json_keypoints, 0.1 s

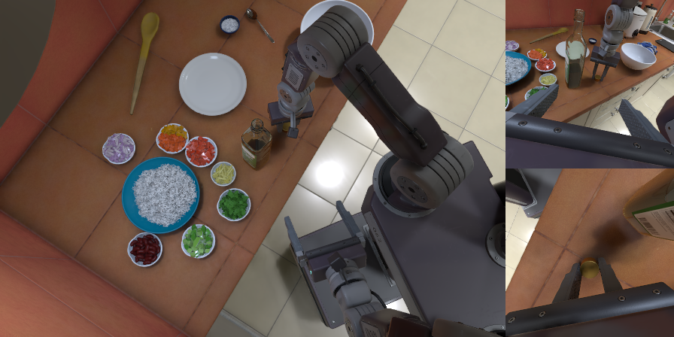R 178 -485 16, 0 0 -100, 99 -16 0, 32. L 249 -207 224, -8 -84 -54, -100 10 0, 110. Camera 422 -152 1144, -9 -22 -97, -92 38 0
{"right": {"points": [177.5, -484.6, 136.3, 152.0, -480.3, 16.3, 203.0, -488.8, 16.3]}, "left": {"points": [258.8, -106.2, 289.2, 184.8, -200.5, 224.0, 314.1, -212.9, 224.6]}}

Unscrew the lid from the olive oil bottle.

{"right": {"points": [177.3, -484.3, 135.4, 132.1, -476.7, 15.4, 222.6, -491.7, 15.4]}, "left": {"points": [258.9, -106.2, 289.2, 184.8, -200.6, 224.0, 314.2, -213.0, 224.6]}}
